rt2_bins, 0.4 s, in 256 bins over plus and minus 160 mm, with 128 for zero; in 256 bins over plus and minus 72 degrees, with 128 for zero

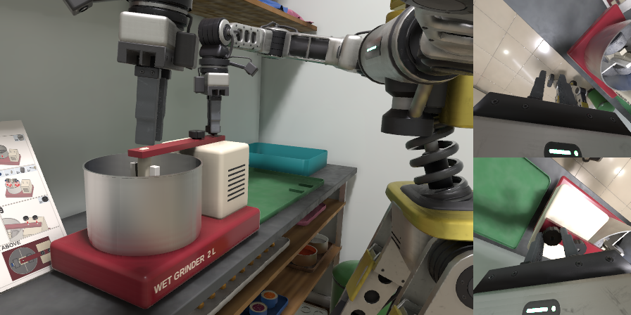R 429 -100 248, 0 0 -100, -36 93 0, 33. L 421 330 291, 10 1 -100, 10 -100 0, 25. Base. Camera 269 735 348, 12 -97 -20, -99 -13 3

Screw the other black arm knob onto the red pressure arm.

0 129 129 128 128 128 46 200 128 128 128 128 128 128 198 128 128 128
